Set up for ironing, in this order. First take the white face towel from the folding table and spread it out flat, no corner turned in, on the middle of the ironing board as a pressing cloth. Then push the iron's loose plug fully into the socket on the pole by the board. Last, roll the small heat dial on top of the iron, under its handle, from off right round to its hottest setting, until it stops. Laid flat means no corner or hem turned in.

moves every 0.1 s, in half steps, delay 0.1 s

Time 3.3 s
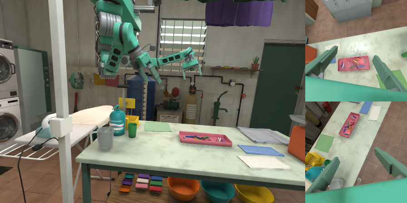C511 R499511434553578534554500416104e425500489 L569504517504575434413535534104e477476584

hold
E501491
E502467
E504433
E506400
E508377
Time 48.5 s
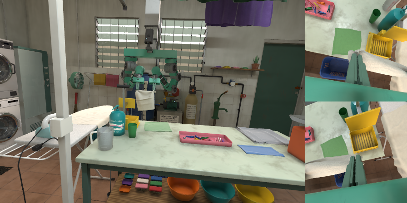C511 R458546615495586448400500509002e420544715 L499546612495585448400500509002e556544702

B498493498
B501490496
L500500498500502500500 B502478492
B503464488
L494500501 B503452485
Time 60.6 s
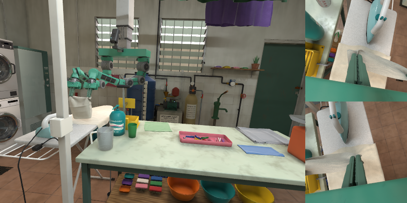C511 R320560561496588453400500509002e343536677 L361560554496588453400500508002e428525651

R493494413 L492494403
R494500417 L492500409
R495514443 L496514439
R497532480 L498530478
R502544522 L502544522
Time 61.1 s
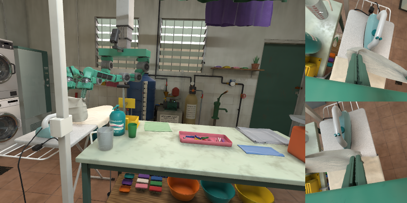C511 R319562544496588453400500508002e341527665 L360561536496588453400500508002e423514639

R503544549 L503544549
R505530565 L504532569
R506524575 L507524581
R505520579 L507520585
R505522579 L507520585500500500500
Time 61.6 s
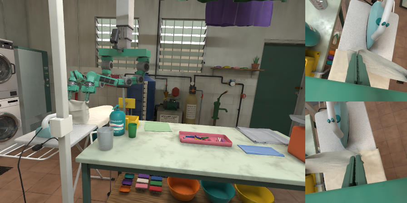C511 R320569560496588452400500509002e343539679 L361569553496588452400500508002e428527651

R507522579 L507522585
R507526579 L507528585
R507534579 L507534585
R506538577 L506538583
R506544575500500500500 L507544581
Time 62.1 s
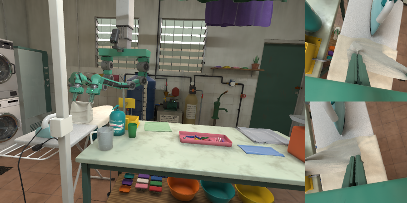C511 R321575578496588452400500509002e346546694 L362575572496588452400500509002e435535662

R505548571 L506550575
R506554567 L505554571
R505558563 L506558569
R505560557 L505560563
R504562553 L504562555
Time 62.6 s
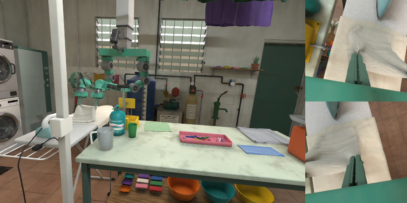C511 R323590596496588452400500509002e351552716 L364590592496588452400500509002e444544676

R503562551 L503562551
R502562547 L503560549
R503558541 L504558545
R504554536 L504554538
R502546531 L502548531
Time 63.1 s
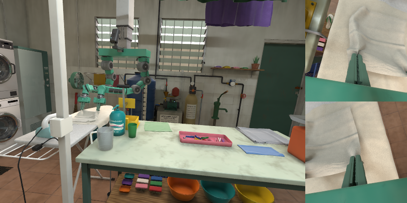C511 R324605607496588452400500509002e355554728 L365605604496588452400500508002e450548681

R502544529 L503544528
R500540525 L503540526
R500538523 L502536522
R500524515 L502524514
hold
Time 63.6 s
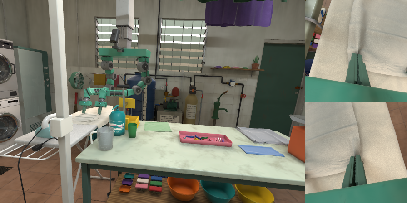C511 R324614613496588452400500509002e357555733 L366614609496588452400500509002e452550683

L500500500
L500500500
hold
R500500506500502500500e502512506 L498500501500504500500e500498500
R497500513500508500500e502510506 L494500502500508500500e502500501
R496498522500512500500e505504519 L493500504500512500500
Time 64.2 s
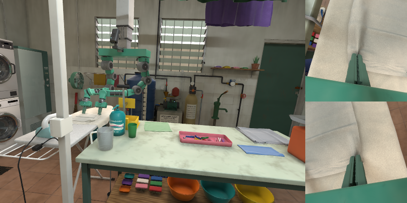C511 R324614614496588452400500510002e357556734 L365614610495588452401500510002e452550683

R495498526500514500500 L491498505500514500500
R493500527501514502500 L491500505500514500500
R494500522501514502500 L492500502500514500500
R496500516500510500500 L494500502500510500500
hold
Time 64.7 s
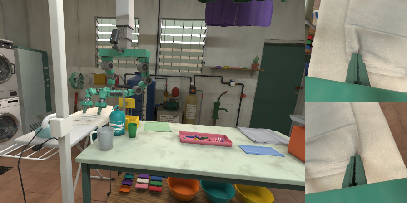C511 R323614619490588453402500520002e359555739 L364614610490588453402500520002e453550684

hold
hold
hold
R496500501500500500514 L507500502500500500514
R492500502500500500524 L514500505500500500524
R488498503 L518498505
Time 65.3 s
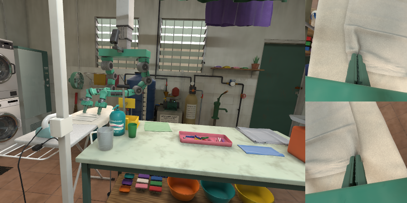C511 R322614620489588453402500522002e359555740 L363614611489588453402500522002e454550684

R488498503 L519498501
R490498501 L514498498
R494498500 L510496497
R494490502 L506488498
R497476503 L504476501
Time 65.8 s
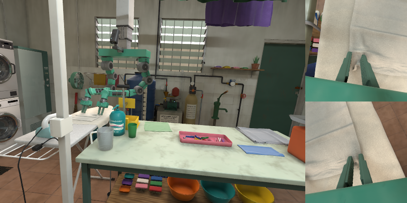C511 R320613621490588453402500522020e359555739 L367614611489588453403500522026e457551686

R497452511 L506454509
R499428519 L509430518
R499408527 L513408525
R498402530 L516402527
R498400530 L518400526
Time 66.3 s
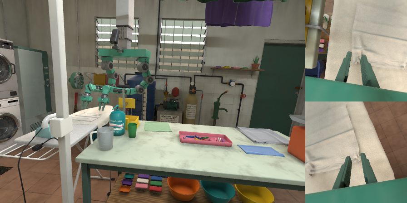C511 R319600624489588453402500522026e361553742 L369600614489588453403500522026e460549688

R498410530 L515410525
R499444521 L509444518
L504478507
R500498500
hold
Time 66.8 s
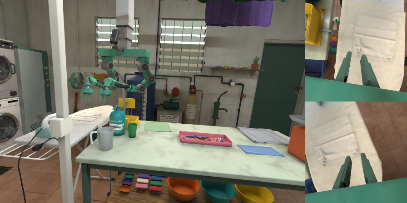C511 R319583630489588453402500522026e363550744 L372583619489588453403500522026e463546689

hold
R498526494500498500474 L499526498500498500474
R496552486500496500500 L496554495500496500500
R495582481502496499500 L494582491500496500500
R494592477500496500500 L491590488500496500500
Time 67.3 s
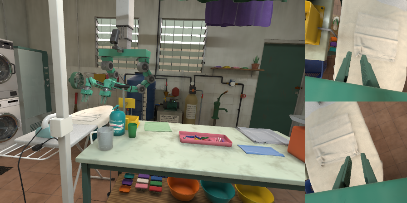C511 R319587629490588453402500521026e362550743 L372588618490588453402500521026e462547689

R490594472501494502500 L489594484500494500500
R490586470 L489586484
R493568475498496501500 L491568488
R499552490 L495552497
R502538501500500500500 L499538502
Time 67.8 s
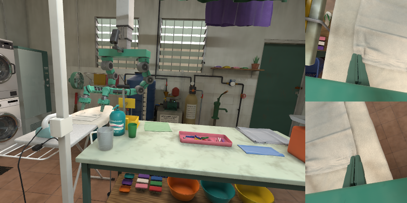C511 R317608622492588453401500517000e360554738 L370609615492588453402501517000e459550687

R501528502 L499528502
R500516500 L499516498
R500508500 L500508500
R498502501 L502504501
R497502503 L506502500500498500500
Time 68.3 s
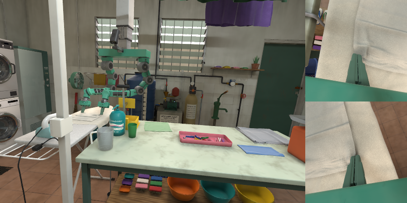C511 R317615622492588453401500517000e360555738 L369615615492588453402500518000e459551687

R493504504 L510502499
R493502506 L513502501
R493500506 L513502501
R493500506 L513502501
L511502501
